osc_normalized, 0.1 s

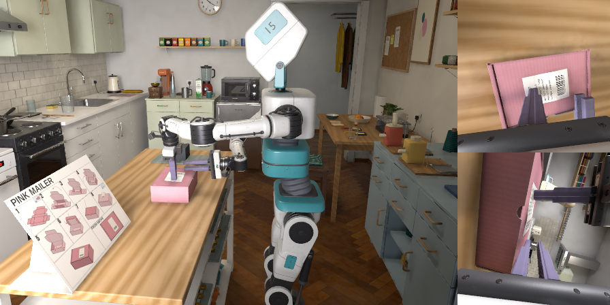R 489 -74 105, 99 -6 -8, 9 9 99, 17. L 524 40 87, 0 -21 -98, 1 -98 21, 0. Base. Camera 163 1542 640, 8 -96 -28, -100 -8 0

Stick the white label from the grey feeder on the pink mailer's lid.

[-0.057, -0.084, 0.043, 0.000, 0.000, 0.000, 0.73, 0.002, -0.002, 0.020, 0.000, 0.000, 0.000, 1.00, 0.000, 0.000, 0.000]
